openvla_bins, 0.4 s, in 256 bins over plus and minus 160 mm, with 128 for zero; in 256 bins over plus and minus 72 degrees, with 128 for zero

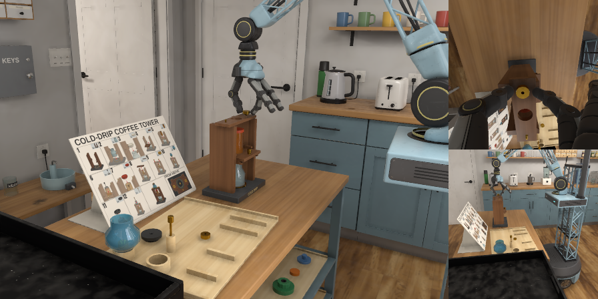R 83 -152 1478, 0 96 26, 79 16 -58, 36, tips 0 -31 176, 30 123 158, 0 29 178, -30 124 157. Camera 1358, 1 -96 -28

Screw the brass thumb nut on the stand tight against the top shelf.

128 128 128 128 130 129 42 128 132 128 128 128 128 128 123 128 128 128 128
